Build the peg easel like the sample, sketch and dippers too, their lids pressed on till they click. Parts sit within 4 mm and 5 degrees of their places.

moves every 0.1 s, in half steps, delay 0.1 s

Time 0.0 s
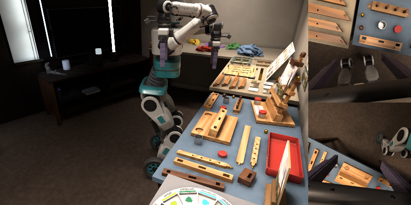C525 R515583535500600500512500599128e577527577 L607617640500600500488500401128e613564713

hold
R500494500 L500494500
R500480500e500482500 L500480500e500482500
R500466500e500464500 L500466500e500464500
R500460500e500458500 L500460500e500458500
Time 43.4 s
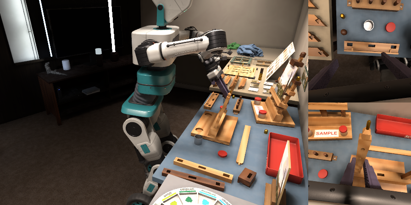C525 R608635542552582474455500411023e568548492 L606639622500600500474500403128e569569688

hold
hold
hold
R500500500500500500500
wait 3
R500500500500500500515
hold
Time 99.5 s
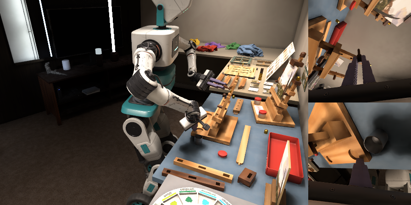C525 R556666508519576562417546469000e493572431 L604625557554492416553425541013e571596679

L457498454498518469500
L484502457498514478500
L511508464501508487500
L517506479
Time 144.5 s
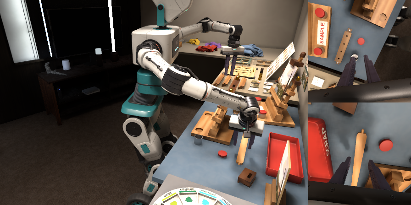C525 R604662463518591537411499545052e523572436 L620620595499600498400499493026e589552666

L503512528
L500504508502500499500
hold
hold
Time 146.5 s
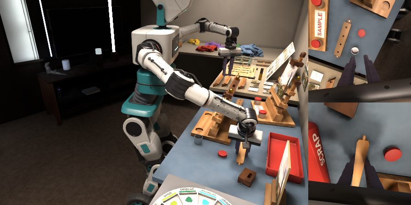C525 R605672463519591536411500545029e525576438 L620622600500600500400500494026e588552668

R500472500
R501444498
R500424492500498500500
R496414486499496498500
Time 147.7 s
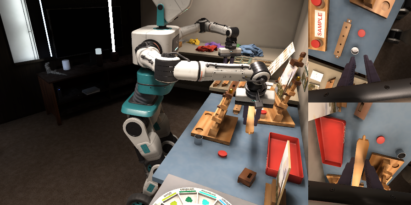C525 R602619452519592534407505538029e514557433 L620622600500600500400500494026e588552668

R490394494495490495500e499462504
R488394503495490495500
R488396516492488494500
R486398526492486494500
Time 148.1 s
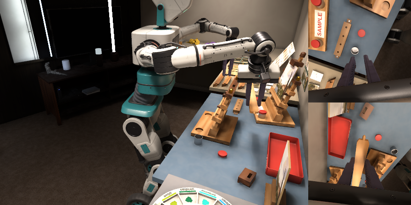C525 R599595451520593532405510530029e513549434 L620622600500600500400500494026e588552668

R485402537490484494500
R486408547488482493500e503460512
R484414558487482491500e504458514
R482420565487482491500e504460515
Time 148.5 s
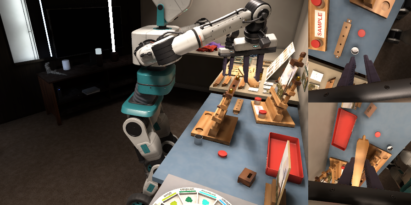C525 R596573460522594526403518516029e514541437 L620622600500600500400500494026e588552668

R482426571487480491500
R483428577487480491500
R484430579487480491500
R484432579488480493500
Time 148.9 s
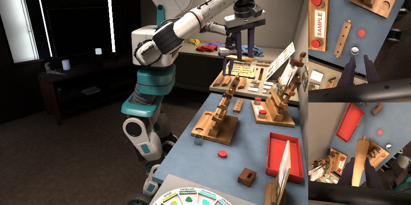C525 R592557476525595519403526500029e516532442 L620622600500600500400500494026e588552668

R484432579487482491500e518448535
R484430579487482491500e515444540
R482432579487480491500e516446545
R484432581485480492500e518448551
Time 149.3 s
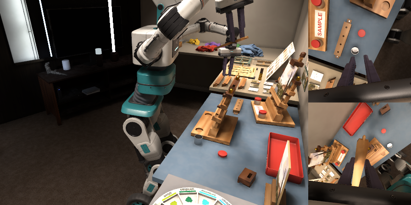C525 R588541494529595512407531482029e520520451 L620622600500600500400500494026e588552668

R486432580485480490500e517446557
R486432578485480490500e513444563
R491434575482478488500e498440571
R498440569478476489500e497444573
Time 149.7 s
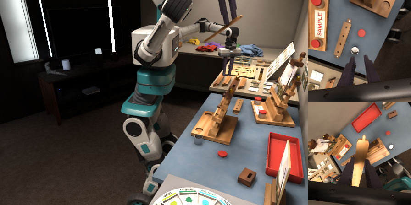C525 R585526511535594505413534464029e522507465 L620622600500600500400500494026e588552668

R511452555476476488500e503458565
R520464538474478486500
R530478519474480486500
R537488507472482487500
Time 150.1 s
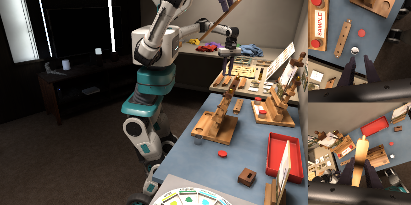C525 R588516522543590494425532442029e524500478 L620622600500600500400500494026e588552668

R544500494472482487500
R548508485472482487500
R553516475470484487500
R556520469469484485500e505508488
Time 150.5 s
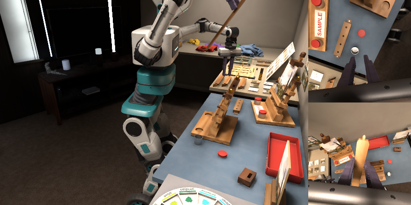C525 R598517520554582481437524426029e527501480 L620622600500600500400500494026e588552668

R557522466469484485500e504510482
R559522464470484487500e507514481
R559522466470486487500e509514481
R556524469472486487500e509514481
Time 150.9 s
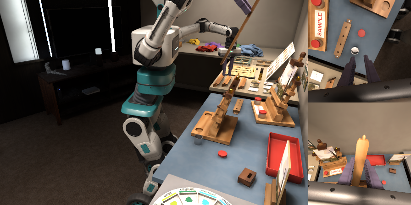C525 R611522513565570469448510415029e528503476 L620622600500600500400500494026e588552668

R539528477479488491500
R523530486486492495500
R509518494493496498500
hold
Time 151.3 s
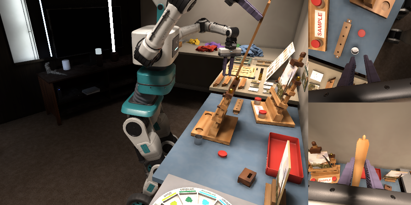C525 R619528508571560464455500411029e529506472 L620622600500600500400500494026e588552668

hold
hold
R497524503500502500500
R493546504
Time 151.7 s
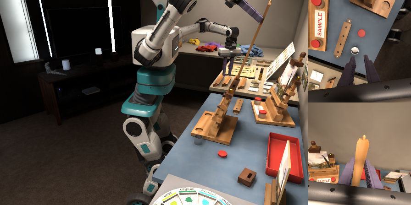C525 R619529508571560464455500411029e530506472 L620622600500600500400500494026e588552668

R492548502502502501500
R492538502
R495528503
R495522503
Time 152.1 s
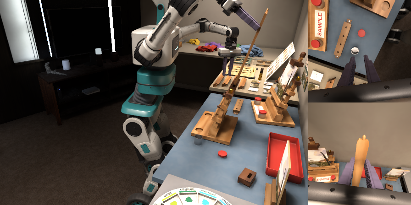C525 R617539509571561464454501411029e531509470 L620622600500600500400500494026e588552668

R495528503e498500499
R493538504
R489544505
R489546505
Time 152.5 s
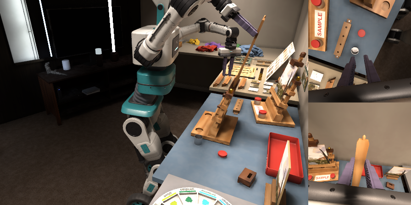C525 R615547510571561464454501411029e531509469 L620622600500600500400500494026e588552668

R491544505
R493540504
R493534504
R493534504
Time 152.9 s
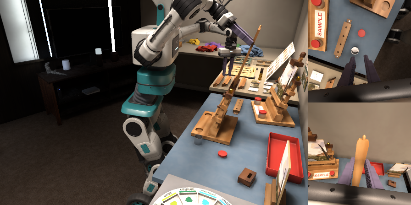C525 R614555511571561464454501411029e533511468 L620622600500600500400500494026e588552668

R491540505
R491546505e509504502
R489550505e509504504
R489550507
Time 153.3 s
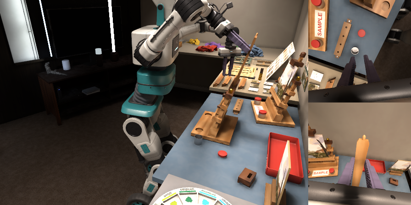C525 R612564512571561464454501411029e535513468 L620622600500600500400500494026e588552668

R491546506
R491540505
R491536505
R493534504
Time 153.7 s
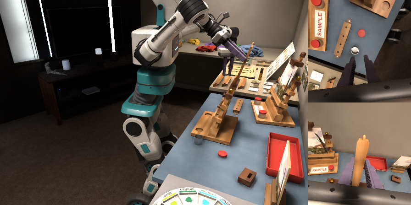C525 R610574513571561464454501411029e538515469 L620622600500600500400500494026e588552668

R493538504
R491546505
R489550505
R491548505
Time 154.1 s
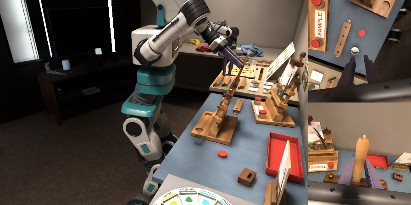C525 R608584514571561464454501411029e542518470 L620622600500600500400500494026e588552668

R493540504e516508512
R492534502
R493536504
R491542505
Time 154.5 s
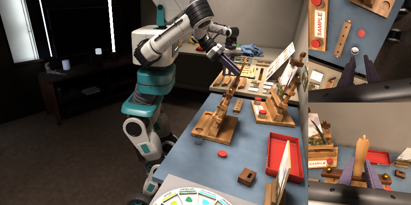C525 R606592515571561464454501411029e546520472 L620622600500600500400500494026e588552668

R493536504
R495528503
hold
hold
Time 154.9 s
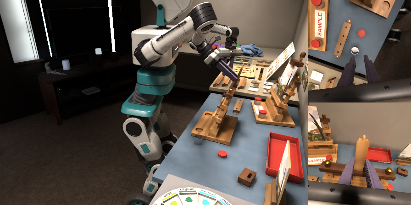C525 R604599516571560464454501411029e549523474 L620622600500600500400500494026e588552668

R499506498
hold
R500500500500500500500
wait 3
R502500499500500500515
hold
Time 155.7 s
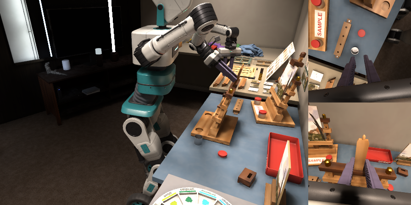C525 R604599516571560464454501411029e549522474 L620622600500600500400500494026e588552668

hold
hold
R500498500
R494482502501500502500
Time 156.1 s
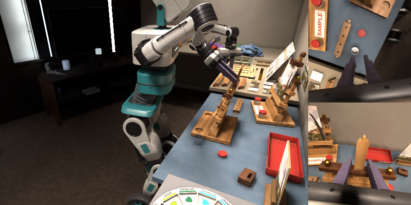C525 R605599516571560464454501411044e549523474 L620622600500600500400500494026e588552668

R490460503502502501518
R486444502
R481438499502504501500
R472448481509514504500
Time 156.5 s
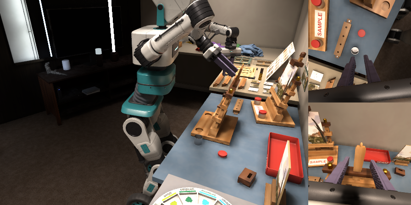C525 R601588516570562464452502412062e543518472 L620622600500600500400500494026e588552668

R462464460516524506500
R458476451518530506500
R456480450520532507500
R456484450520532507500e456500458
